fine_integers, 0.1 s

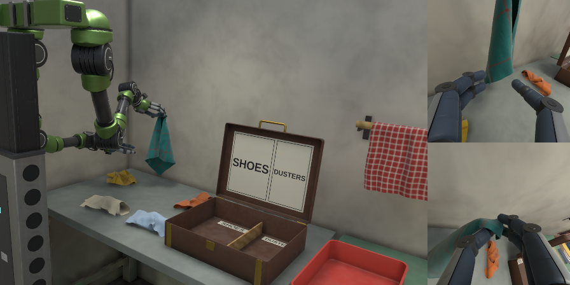R 659 -28 1210, 77 -50 -38, -13 -71 69, 0, tips 0 -3 146, 12 6 148, -12 5 147. L 547 84 1010, 79 -57 -22, -58 -81 0, 44, tips 0 31 145, 12 -30 147, -12 -29 147. Base. Camera -783 -1378 1532, 80 56 -23, 58 -81 5
65931,-2842,121027,21225,2808,10872,0,0,-267,14573,1152,647,14802,-1151,498,14677,54695,8359,100979,20870,-6725,16709,4354,0,3113,14541,1152,-2987,14682,-1152,-2915,14703,0,0,0

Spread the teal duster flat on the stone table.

66326,-2732,121047,21897,588,10478,0,0,1195,13810,1151,-629,14217,-1152,-541,14214,54640,8030,100958,21102,-6388,16883,4372,0,3106,14546,1152,-2990,14665,-1151,-2915,14642,-6,-1,0
